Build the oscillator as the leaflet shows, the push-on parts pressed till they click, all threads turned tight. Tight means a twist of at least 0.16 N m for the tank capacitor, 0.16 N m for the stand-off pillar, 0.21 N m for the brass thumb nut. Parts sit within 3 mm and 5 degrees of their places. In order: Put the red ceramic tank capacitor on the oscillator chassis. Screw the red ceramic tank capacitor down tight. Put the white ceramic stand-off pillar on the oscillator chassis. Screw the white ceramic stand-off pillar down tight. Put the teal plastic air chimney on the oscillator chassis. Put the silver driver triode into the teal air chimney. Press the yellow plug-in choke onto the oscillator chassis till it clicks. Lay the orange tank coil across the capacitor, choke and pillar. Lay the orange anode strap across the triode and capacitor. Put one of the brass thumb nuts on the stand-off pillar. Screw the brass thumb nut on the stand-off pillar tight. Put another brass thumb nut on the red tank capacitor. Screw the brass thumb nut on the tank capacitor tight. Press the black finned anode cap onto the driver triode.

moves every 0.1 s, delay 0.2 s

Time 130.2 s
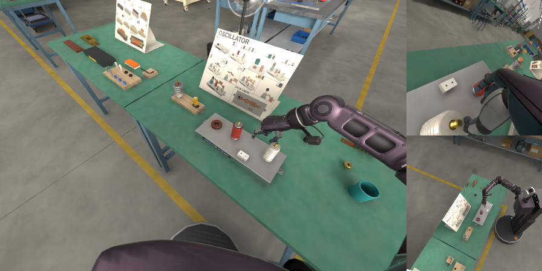C553 R562611327500600500407500536029t506516602i512578605m505537562r492534555l482533550e616566262 E511554

R489501486t515494501
R484501491t514502501
R481501490t510507501
R479500486t504509501
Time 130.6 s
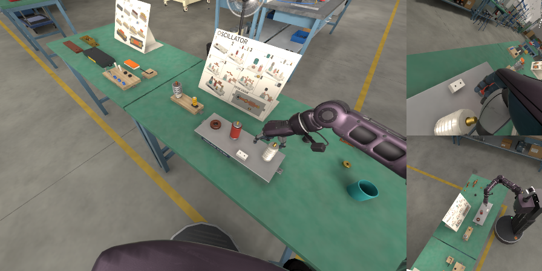C553 R561612322501600500406501535053t507492601i512578605m505537562r492534555l482533550e616566260 E511554

R494499485
R518499489t497503502
R532499500
R532500514t497502501
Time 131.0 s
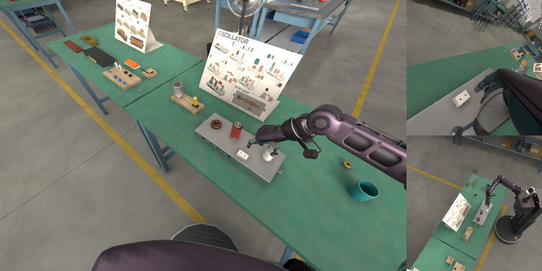C553 R556612317501600500406501535045t516499603i512578605m505537562r492534555l482533550e618566258 E511554

R521500517
R509499511
hold
hold
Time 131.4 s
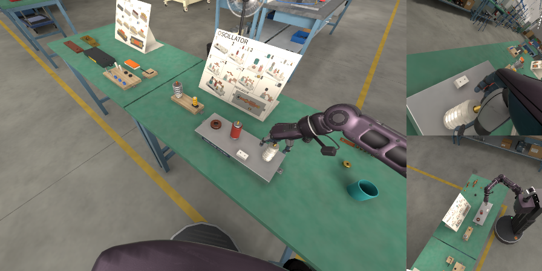C553 R567612320500600500406500535043t513501604i512578605m505537562r492534555l482533550e619565255 E511554

hold
R499500499500486500500
R499500500500471500500
R498500501500464500500e489498526
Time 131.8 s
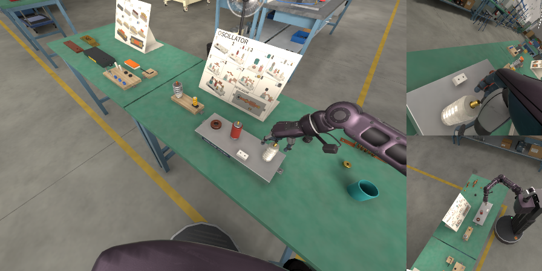C553 R568612321500600500406500535043t513501604i512578605m505537562r492534555l482533550e619565256 E511554

R498500500500466500500e489491527
R499499500500478500500
R499499499500491499500
hold
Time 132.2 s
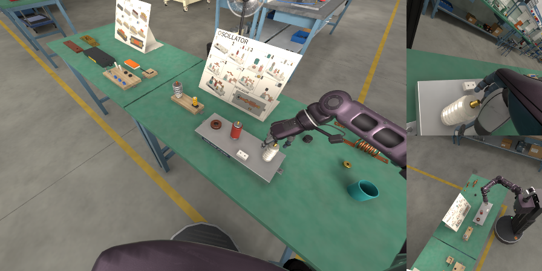C553 R568612321500600500400500492043t513501604i512578605m505537562r492534555l482533550e615565265 E511554

hold
R499499500500500500500
hold
hold
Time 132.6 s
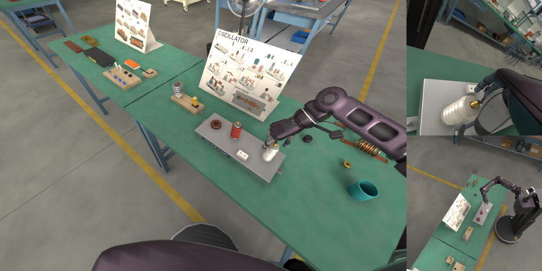C553 R568612321500600500401500484043t513501604i512578605m505537562r492534555l482533550e614564267 E511554

R499501499500501500500t500506500i501494500e501496500
Re502494498
R499501499500502500500i500494500
R499500499500502500500t500505500i500494500e502495498
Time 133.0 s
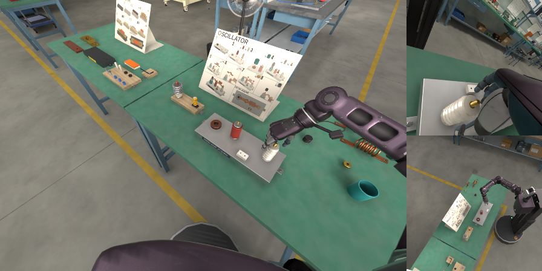C553 R568612321500600500401500484041t513503604i512576605m505537562r492534555l482533550e614564267 E511554

R499500499500502500500i500494500e502494498
R499499499501502500500t500504500i500495500e502494498
R499500499500502500500t500504500i500495500e502495497
R499500499500502500500t500504500i500495500e501495500
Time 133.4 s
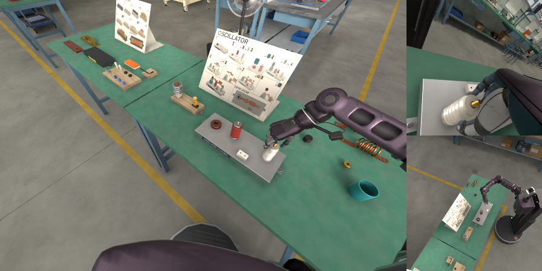C553 R568612321500600500401500487030t513509604i513568605m505537562r492534555l482533550e614561266 E511554

Rt500504500i500495500e501497499
R499499500500501500500t500504500i500495500
R499499500500502500500t500504500i500501500
Rt500499500i500499500
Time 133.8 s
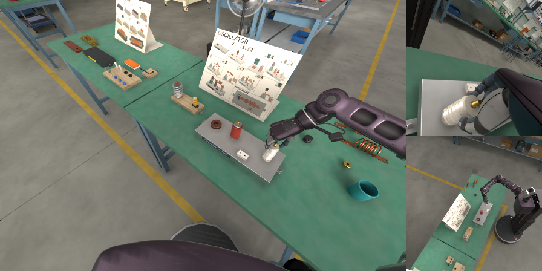C553 R568612321500600500401500489023t513514604i513563605m505537562r492534555l482533550e615559266 E511554

R499500499500502500500t501512498i502486497m500500499r500500499l500500499
R499500499500503500500t502526493i504472491m500500497r500500497l500500498
R499500500500509500500t503536487i505465485
R500500499500516500500t504535487m500500497l501500498
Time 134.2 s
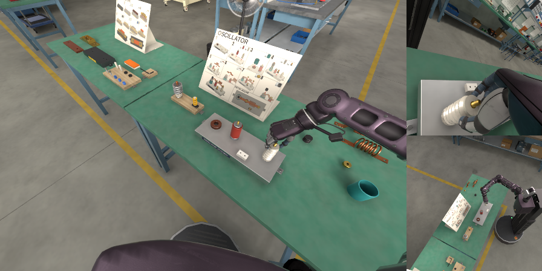C553 R568612321500600500400500491021t513515604i513562605m505537562r492534555l482533550e615559265 E511554

R500499499500524500500t504536486i503466484m500500497r500500498l501501498
R500500500500531499500t507535486i504465484r500500498
R500500500501534499500m500500497r500500498l500500498
R500499501501533500500
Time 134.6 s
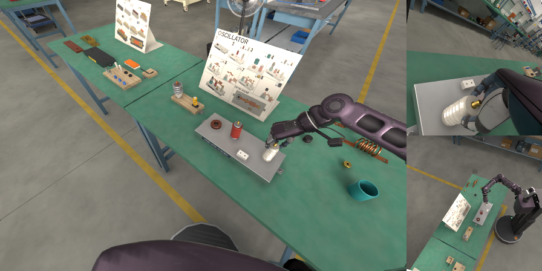C553 R568612321500600499401500512019t509517604i514560605m505537558r492534552l483533547e618559261 E511554

R500499501501526501500t512535486m500500498r500500498l500500498
R500499502501518500500m500500498r500500498
R499500501500499500500
Rt514535486m500501498r500501498l500501499
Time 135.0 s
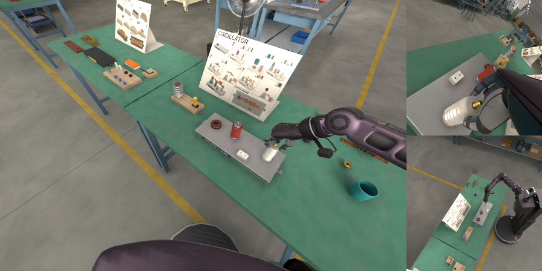C553 R568612321500600500415500552018t506518604i515560605m505537555r492534550l482533545e621558254 E511554

hold
Rt514536485
hold
Rt513533488i503467486r500501500
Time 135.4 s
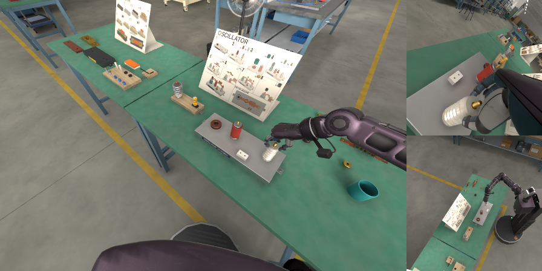C553 R568612321500600500414500551019t508517604i515560605m505538552r492535548l482534543e620558254 E511554

R500500500500500500500t506516497i500485496
R499499500500498500500t499500500i500501500r500499500
R499494500500498500500t500498500i500502500r500499500
R500487500t500496499i500504500
R499480500499501500500t502487499i500513500m500499503r500500502l500499502
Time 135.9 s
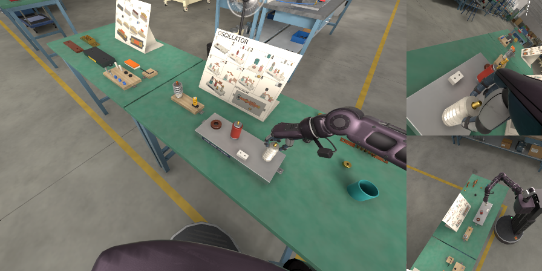C553 R568612321500600500413500549022t508515604i515562605m505538552r492535548l482534543e620558254 E511554

R499475499498502501500t503489500i499512500m500500505r500499505l500499503
R499478500494505503500t503494501i498506500m500500505
R500485501491509506500m500500505l500499504
R500490502489511508500t502501500m500500504r500500502
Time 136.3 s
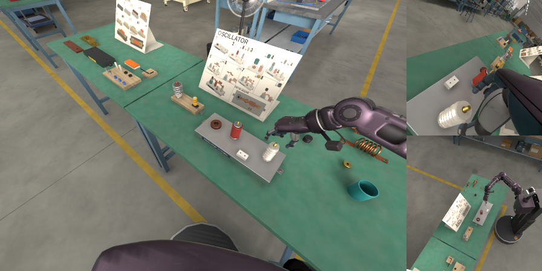C553 R568604321498600498414500551038t510505604i514574606m505537556r492534551l482533545e621556254 E511554

R500491502488511508500t501501500m500499504l500500503
R500491502489511509500t501501500r500500502
R500491502489511509500
R501492501490511510500r500500502
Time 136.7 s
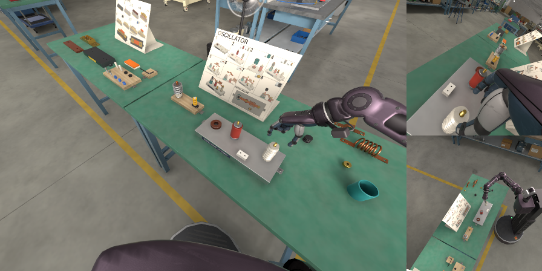C553 R568599321486598483422500563037t512505604i513573606m505537561r492533554l482533549e620555255 E511554

R501491501490512510500
R501491501490512510500
R501492501491511511500
R501492501492511511500
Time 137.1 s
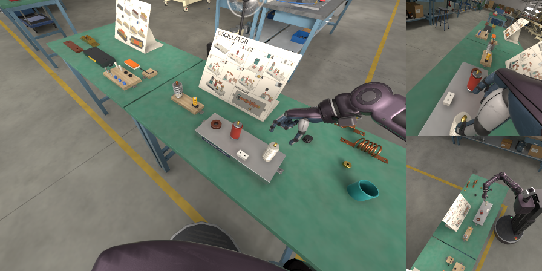C553 R568595321469591473434500575036t513506605i513573606m505536562r492533556l482533550e620555255 E511554

R501492501492512511500
R501492501493511511500e502499494
R501493501494510511500e502499494
R500494501495509510500
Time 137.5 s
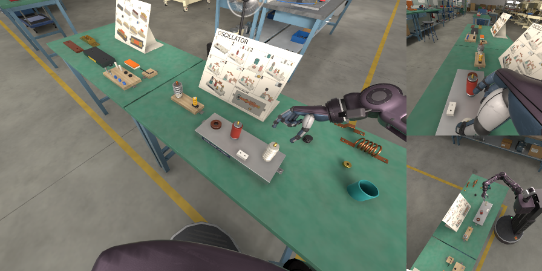C553 R568592322450581469447500585036t513506605i513573606m505536562r492533556l482533550e621556253 E511554

R500495500496507508500
R500496500498504505500
R499498500499502502500
hold
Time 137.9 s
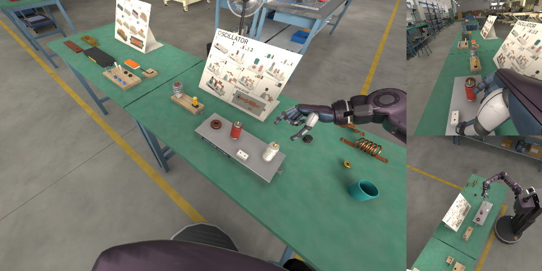C553 R569589322437572470457500590036t513506605i513573606m505536562r492533556l482533550e621556251 E511554

hold
hold
Re500505498
Re499512500
Re499515498
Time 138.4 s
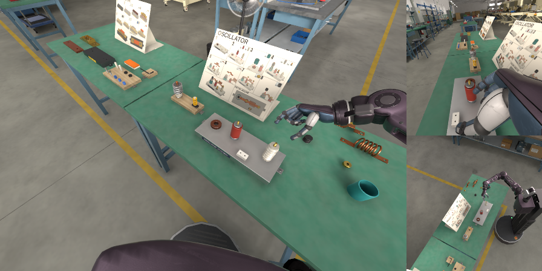C553 R569589322436571470458500591036t513506605i513573606m505536562r492533556l482533550e622556250 E511554

Re498517500
Re497519501
Re496521501
Re496520500
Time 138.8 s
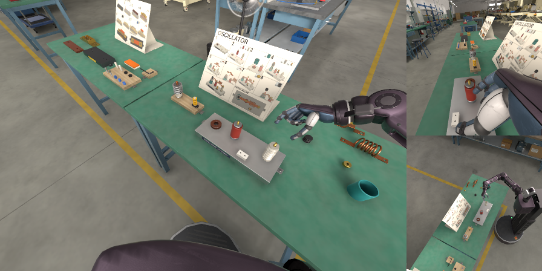C553 R569589322436571470458500591036t513506605i513573606m505536562r492533556l482533550e621561250 E511554

Re495521501
Re493523502
Re491525504
Re490525505
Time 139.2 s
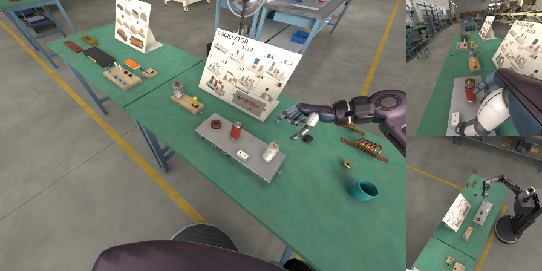C553 R569589322436571470458500591036t513506605i513573606m505536562r492533556l482533550e619570250 E511554

Re488526506
Re488522506
hold
hold
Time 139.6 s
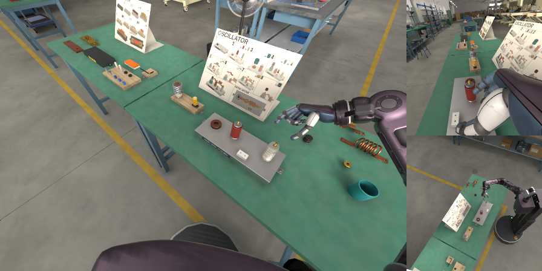C553 R569589322436571470458500591036t513506605i513573606m505536562r492533556l482533550e615580252 E511554

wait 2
Rt500498500i501503500m500500505
Rt500493500i503509500m499506521
Rt500487500i505513499m499527538
Rt500486499i506513499m500548536
